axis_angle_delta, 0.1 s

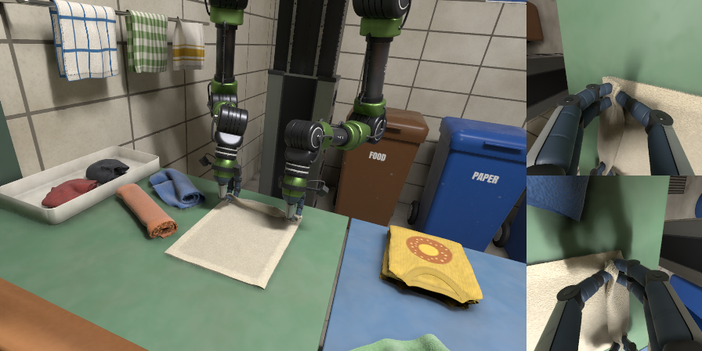R 302 -77 827, -35 0 -94, -94 0 35, 0, tips 0 -10 146, 12 8 147, -12 7 148. L 305 121 825, -34 0 -94, 94 0 -34, 3, tips 0 10 145, 12 -10 147, -12 -9 148. Base. Camera 1011 264 1273, -86 -29 -43, -36 93 8

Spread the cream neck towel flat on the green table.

right position: 0.0 0.0 0.0; thumb: 0.0 1.3 -0.5; index: 0.0 -1.1 -0.4; middle: 0.0 -1.0 -0.5
left position: 0.2 0.0 0.0; rotation: -0.10 -0.99 0.00 2.0; gripper: 0.0; thumb: 0.0 -1.0 -0.5; index: 0.0 1.0 -0.4; middle: 0.0 1.0 -0.5
base: 0.0 0.0 0.0
